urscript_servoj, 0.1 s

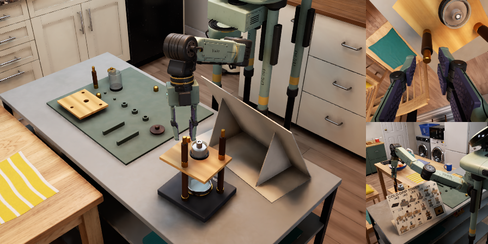R joints -54 113 79 43 91 106 135, 797 361 1088, 12 17 -98, -82 58 0, 33. Torso joints 614. Base. Camera 1470 1071 1828, -56 -59 -58, -72 69 -1
servoj([-0.9415, 1.9679, 1.3726, 0.7524, 1.5885, 1.8462, 2.3604])
rq_move(185)
set_torso([0.614])
set_base([0.000, 0.000, 0.0000])

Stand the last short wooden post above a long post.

servoj([-0.9093, 2.0159, 1.3682, 0.7100, 1.5781, 1.8892, 2.3662])
rq_move(174)
set_base([0.000, 0.000, 0.0002])
